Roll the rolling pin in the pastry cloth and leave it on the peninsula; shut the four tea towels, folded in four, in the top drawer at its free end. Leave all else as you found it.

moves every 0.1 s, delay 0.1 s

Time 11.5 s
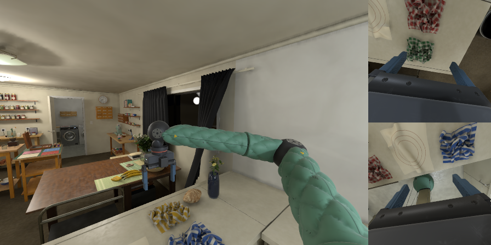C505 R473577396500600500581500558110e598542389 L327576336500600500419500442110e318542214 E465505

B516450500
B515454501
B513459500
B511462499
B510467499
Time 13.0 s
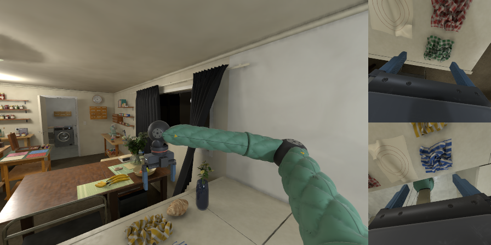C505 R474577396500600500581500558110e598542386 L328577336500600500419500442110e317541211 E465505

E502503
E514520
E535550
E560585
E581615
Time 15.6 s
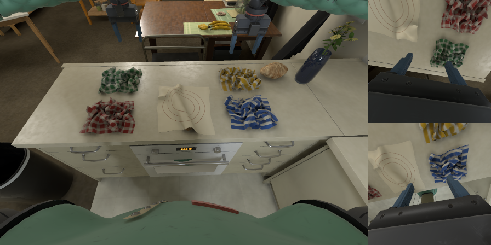C555 R557589402500600500600500501083e660530326 L437588423500600499400500498083e348532333 E500555

R479537517 L520537502e516513515
R480537517500500500495 L520536502501500500495e515515514
R479537517 L520538502e518518516
R479536517501500501494 L519536503500500500494e518517515
R479537517 L519537502e519517515
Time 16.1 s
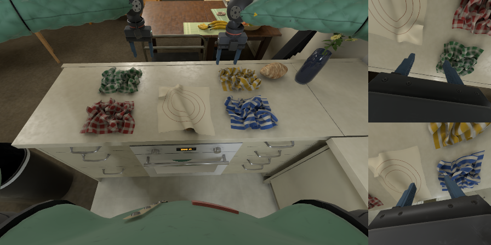C555 R546608411500600499600500501066e649537337 L448608425500600500400500498066e355540339 E500555

R480535518501500500495 L519535502501500500495
R479537517e471517523 L520537502
R479536517501500500494e472516521 L519536502500500499494
R480536517e473518520 L519536502
R480536517501500500495 L520537502501500500495
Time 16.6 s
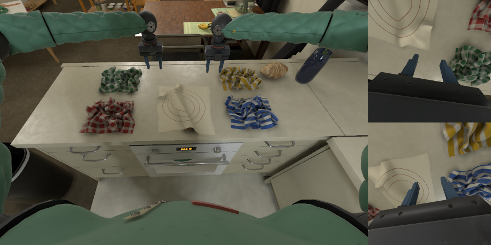C555 R534629422500600500600500501055e634547349 L459629427500600499400500498055e365550346 E500555

R480537517 L520537502
R481535516 L518535502
R488522510 L512522501
R494508503
hold
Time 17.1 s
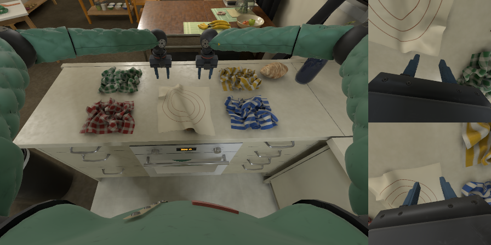C555 R527643428500600500600500501050e624555354 L467643428500600500400500498050e372558350 E500555

L500499498
hold
hold
R501501500
L501501499
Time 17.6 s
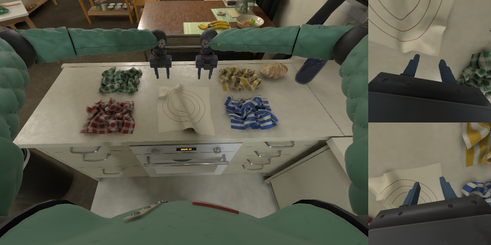C555 R527643428500600500600500501050e624555354 L466643429500600500400500498050e372558350 E500555

hold
hold
hold
hold
R501510499 L500510499
R501520499 L500520499e507510503
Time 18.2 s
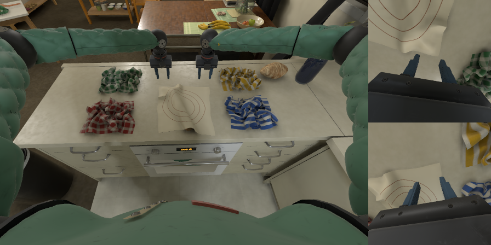C555 R527643428500600500600500501050e624555354 L467643429500600500400500498050e372558350 E500555

R501526499 L500526499e509512504
R501524500 L500523501
R501523499 L500523500
R501523499 L500524499500500500500
R501523500 L500524499
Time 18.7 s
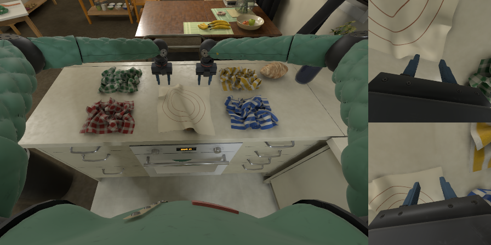C555 R528656428500600500600500501050e623562354 L467656429500600500400500498050e374564351 E500555

R501523499 L499522499
R501515499 L499514499
L500504499
hold
hold
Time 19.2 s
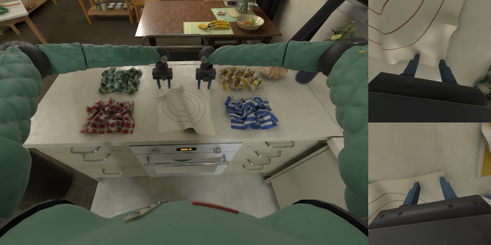C555 R528663429500600500600500501050e622566354 L467663429500600500400500498050e375568351 E500555

hold
hold
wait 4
R500502499 L500501499
R500503499 L500503499
R500504499 L500504499
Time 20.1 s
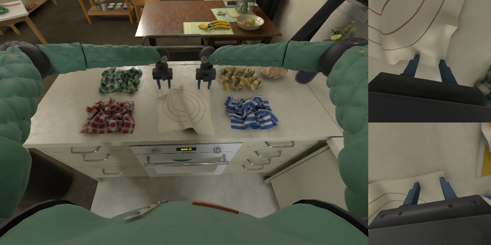C555 R528663429500600500600500501050e622566355 L467663429500600500400500498050e375568351 E500555

R500504499 L500504499
R500504499 L500504498
R500503499 L500504498
R500504499
L500504499
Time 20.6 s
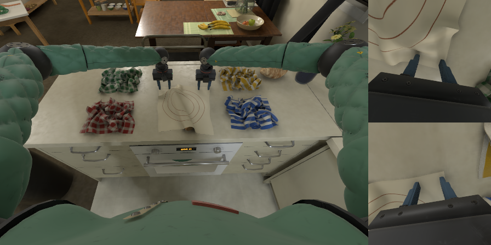C555 R528664429500600500600500501050e621567355 L467664429500600500400500498050e375569351 E500555

hold
R500503499499500500493 L500504499500500500493
hold
R500504499500500500500
L500503498
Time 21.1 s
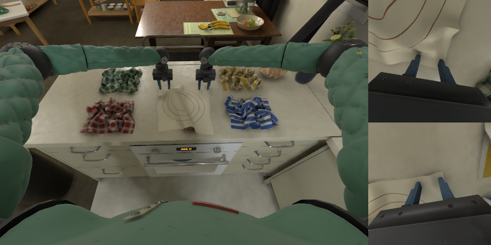C555 R528664429500600500600500501043e621567355 L467664430500600500400500498043e376569351 E500555

R500503499
hold
R500503499500500500494 L500503499500500500494
hold
L500504498
hold
R501503498500500500493 L500503498499500500494
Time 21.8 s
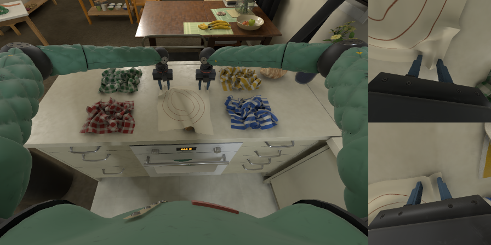C555 R528664429500600500600500501038e621567355 L467664429500600501400500498037e375569351 E500555

hold
L500503499500500500500
hold
R500503498500500500494 L499504498500500500493
hold
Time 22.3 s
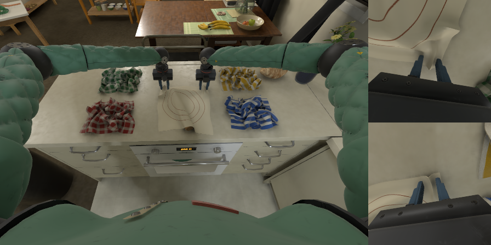C555 R528664429500600500600500501025e621567355 L467664429500600500400500499025e376569351 E500555

hold
L499503498
R501503499500500500493 L500503498500500500493
hold
L499504499
hold
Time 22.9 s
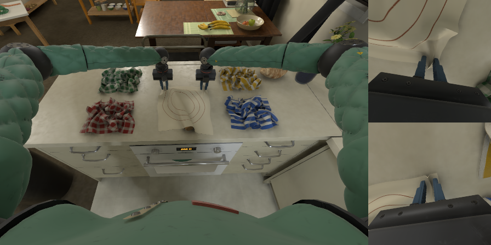C555 R528664429499600500600501502019e621567355 L467664429500600500400500499018e375569351 E500555

R501503499500500499494 L499504498500500500494
hold
hold
hold
R500504499500500500495 L500503498500499501495
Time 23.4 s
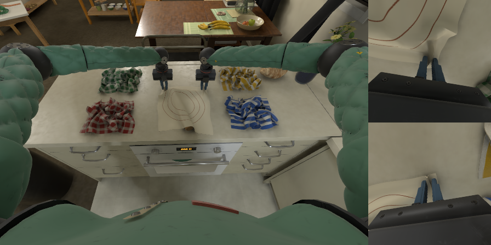C555 R528664429500600500600500502013e621567355 L467664429501600500400501499013e375569351 E500555

hold
R501503498 L500504499
hold
R500503499500500500495 L499504498499501500495
L499503498
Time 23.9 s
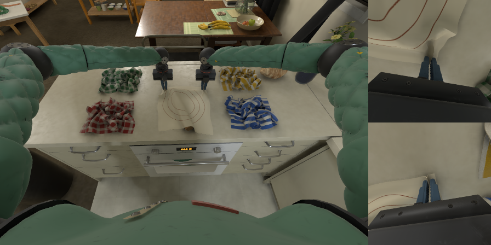C555 R528664429500600500600500502003e621567355 L467664429500600500400500498003e376569351 E500555

L499503498500500500500
L499504499
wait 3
R501504498
hold
hold
R501497501 L499497500
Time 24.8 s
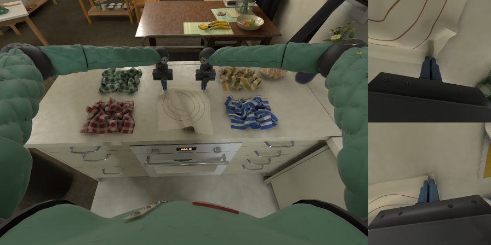C555 R528664429500600500600500502003e621567355 L467664429500600500400500498003e375569351 E500555

R501490503 L498490503
R500484505 L498485504
R500483504 L498484504
R500482504 L498483504
R501483506 L498484505
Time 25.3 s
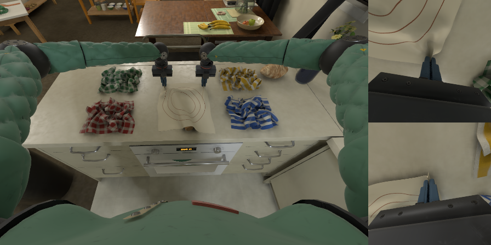C555 R528658431500600500600500502003e621564355 L467658431500600500400500498003e375567351 E500555

R500490512 L498490511e509496505
R500497518 L498497517e514499507
R500500521 L497501521e517501508
R500500522 L498502521
R500500522 L497500521
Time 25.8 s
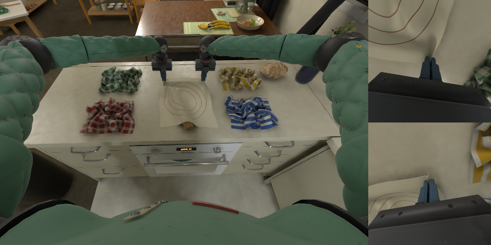C555 R527655439499600500600501502003e617563357 L466654439501600500400501499003e378565353 E500555

R500500521 L498500520
R500499520 L498500520
R500499521 L497501520
R499500522 L497501520
R500500522 L497500521
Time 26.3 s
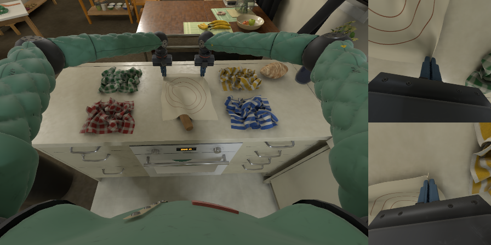C555 R526655452500600500600500502003e608565361 L465655451501600500400501498003e387567356 E500555

R500500522 L498500521
R500500521 L498500520e526503510
R500500521 L497500521
R500500521 L497499521
R500499522 L498500521
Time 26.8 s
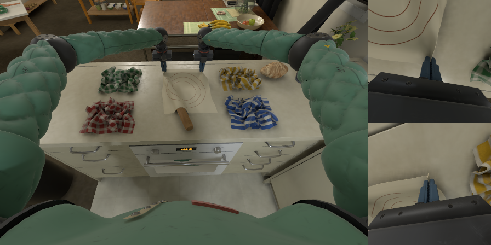C555 R525654463499600500600501502003e598567364 L464654462501600500400501499003e396567360 E500555

R500501521 L498501520
R500505518 L497506518
R501511515 L498511515
R501513514 L498514513
R501514514 L498514512
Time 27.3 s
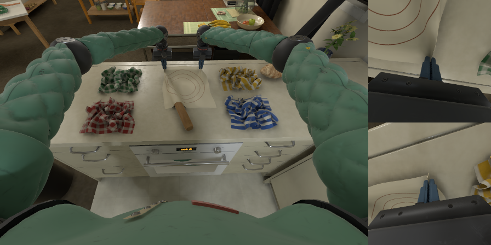C555 R525657472499600500600501502003e588569365 L464657471501600500400501499003e405570362 E500555

R500514513 L497514512
R500513512 L497513511
R501508507500500499500 L497509506
hold
hold
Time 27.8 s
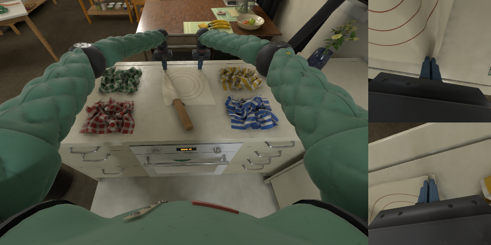C555 R524663478500600499600500502003e576574366 L463663476501600500400501498003e415575363 E500555

L499499498
hold
hold
R502501499 L498502499500499501500
R502501499501501499510 L498503499500499502510
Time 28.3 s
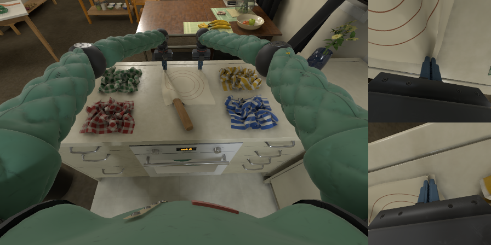C555 R525663478500600499600500502003e576575366 L463663477501600500400501498003e415575363 E500555

R504501499501501499507 L496502499500500501507
R506500499501501500513 L494501498500500501515e515502502
R505500498 L494501498
R507500498500501500516 L493501498500500501523
R505501498 L494501498
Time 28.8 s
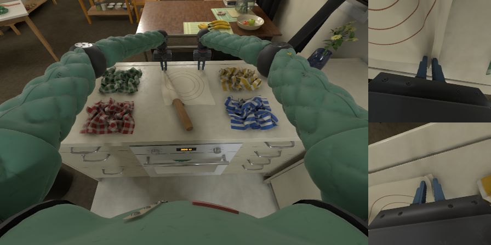C555 R527664478500600501600500501026e577575366 L461664477499600500400499498023e415575363 E500555

R505500498500500499509 L495501498500500500509
R505500498 L494501498
R505499498500500500508 L494501498500500500509
R505500498 L494501498
R505500498500500500509 L496501498500500500508
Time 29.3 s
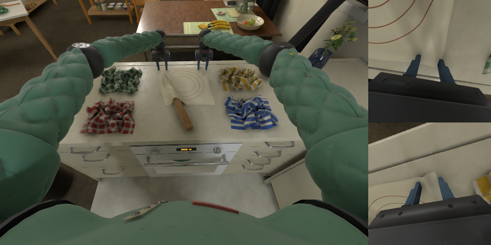C555 R529664478500600500600500501043e578575366 L459664477500600500400500498044e413575363 E500555

R504500498 L495501498
R504500499 L496501498
R503500499 L497501498500500501500
R501497497 L499499498
R501487493 L500488494
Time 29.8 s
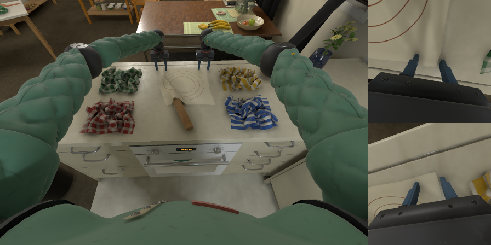C555 R531664479500600500600500501052e580575366 L457664477499600500400499498052e412575363 E500555

R501476490 L500476490
R501469488 L500469489
R499468487 L501469488e492484500
R500469488 L500469489e493483500
R500472490 L501472490
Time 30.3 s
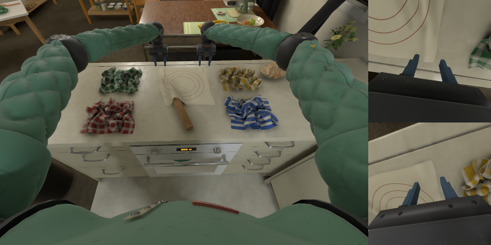C555 R531651474501600501600499501052e590567365 L457651472499600500400499498052e402568362 E500555

R500483493 L500483493
hold
R500500498 L500500499
hold
R499500495500499500503 L500499496500500500495
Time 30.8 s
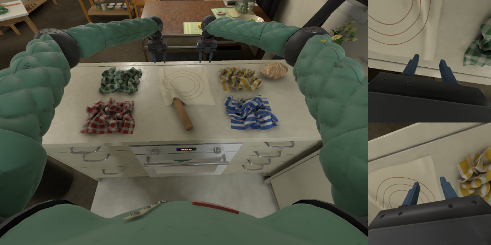C555 R531645472500600500600500501052e595563365 L457645471499600500400499498052e398564361 E500555

R493499481500498500500 L496497486
R486498466500496500500e514496496 L492495476500500500490
R481497457500495500500e518494494 L489495470
R481497456500495500504 L490495470500500499495
R481497456500495500500 L489496470e476497490
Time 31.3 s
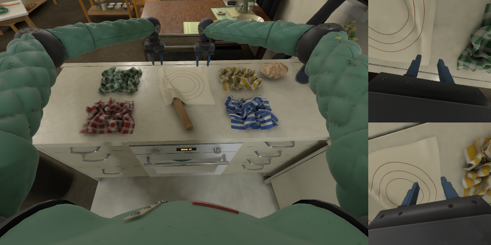C555 R525644458501600501600499506059e603560363 L454643461499600500400499498037e388562358 E500555

R481499457500495500500 L490497471500500500495e478496490
R481499457499495501500 L490496471e479497490
R481499456499495501504 L491496470499500500494e479498489
R482497457499495500500 L490495471e480499489
R482498457499495500503 L490495471499500499495e480499489
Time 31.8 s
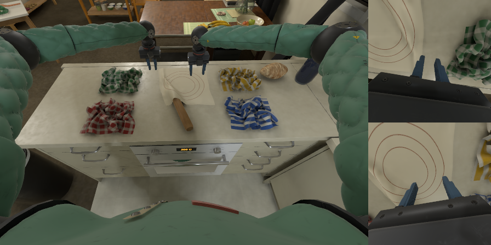C555 R515643433500600501599500516063e613557359 L448641445499600500400499498026e370558349 E500555

R482498457500495500500 L490495471e481497489
R482498457500496500500 L491496470500500500495
R481497457500495500500 L491495470
R482499457499495501504 L491496470499500500495
R481499456499495501500 L490495470
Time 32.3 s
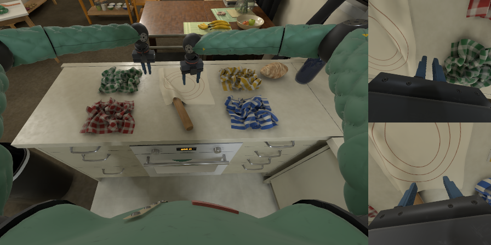C555 R505641411500600501597500525070e616556358 L443638430500600500400500498011e358556341 E500555

R482498458499495500503 L491495471500500500497e483497487
R482498457500495500500 L490496471e484497487
R482498457500495500500 L491496471500500500495e483497486
R482498456500495500500e492500504 L491496470e483498485
R483499459499496500500e491501504 L491496472e484500486
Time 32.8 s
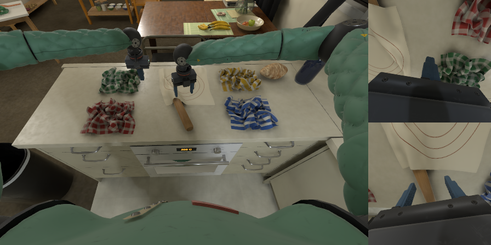C555 R496640389500600501594500534073e614555359 L438635415500600501400500498000e347553332 E500555

R490496475 L495495483e493498493
R497502490499499500503 L499501493499501500500
hold
R502502499
L501499499
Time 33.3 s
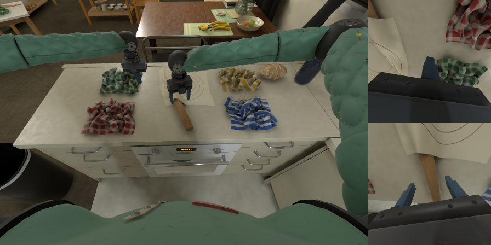C555 R493642383500600500593500536076e613556360 L437637411500600500400500499000e344555330 E500555

hold
hold
hold
hold
hold
R501501499
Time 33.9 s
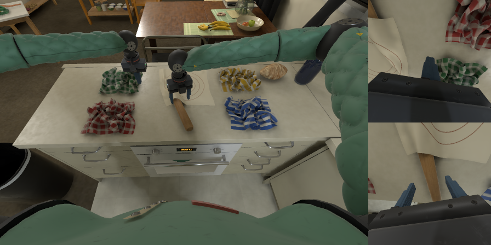C555 R493642383500600500593500536076e613555360 L437637411500600500400500499000e344555329 E500555

L502500498
R501501498
hold
hold
hold
R502511499500500500497
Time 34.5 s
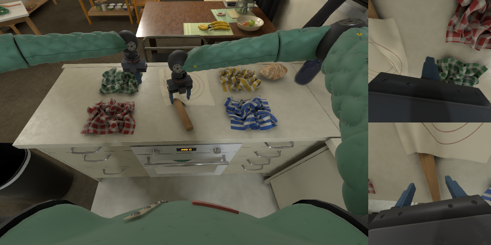C555 R493642383500600500593500536076e613556360 L437637411500600500400500499000e344555330 E500555

R502522500
R501528500
R501527501
R501527500
R502527500501500501497
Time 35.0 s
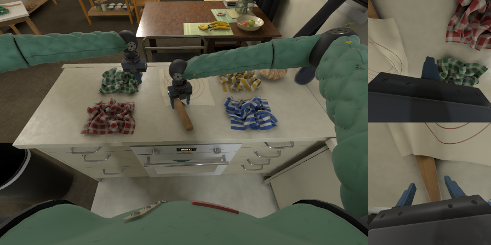C555 R493653383500600499593500536073e612561360 L437637411500600500400500499000e344555330 E500555

R502527500
R502525500
R501516499
hold
R501500500
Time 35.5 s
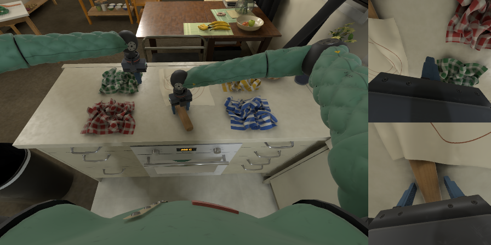C555 R494665384500600500593500536070e610569360 L437637411500600500400500499000e344555329 E500555

R501499500500500500482
R501500499
hold
hold
R501500499500500500483
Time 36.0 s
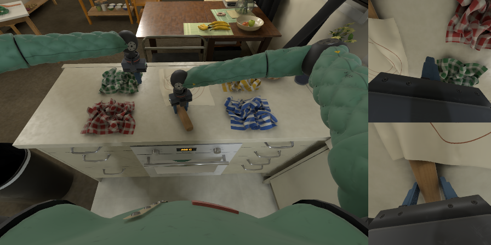C555 R494664384500600500593500536052e610569360 L437637411500600500400500499000e344555330 E500555

hold
hold
hold
R501500499501500500490
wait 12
R501499500
hold
hold
hold
R503498492
R505496484
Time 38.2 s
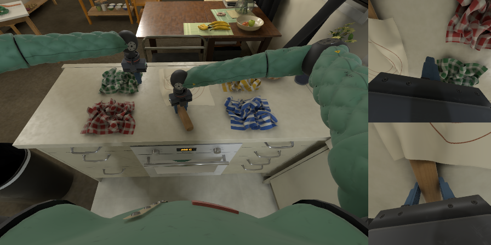C555 R494664384500600500593500536045e611568359 L437637411500600500400500499000e344555329 E500555

R508496478
R509497474e510498496
R510497472e510497496
R511498472e511499495
R511499472499500500500e512502494
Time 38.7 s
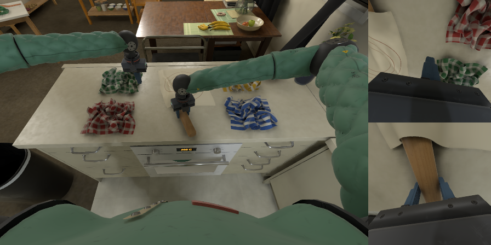C555 R497663373500600501593500536045e615567358 L437636411500600500400500499000e344555329 E500555

R511499472e511502494
R511498473e510499495
R510497474500501500500
R507488479500504500500
R505479486500507500500
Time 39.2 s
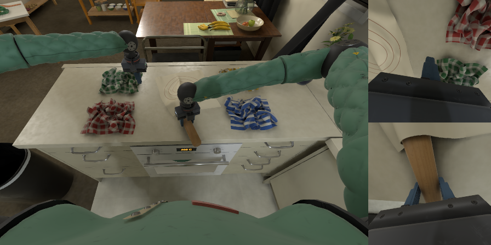C555 R503662360500600500594500535045e622567355 L437636411500600500400500499000e344555330 E500555

R504474490500509500500
R503476491500510500500 L501500499
R502483495500512500500
R501491499500515500500
R500496500500517500500
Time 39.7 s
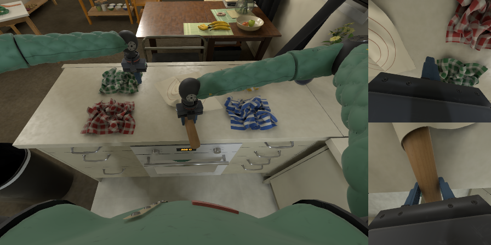C555 R504651355500600500598500519045e625563354 L437636411500600500400500499000e344555330 E500555

R500497501500517500500
R501497501500517500500
R501496501500517500500
R500496500500516500500e500501500
R500496500500517500500
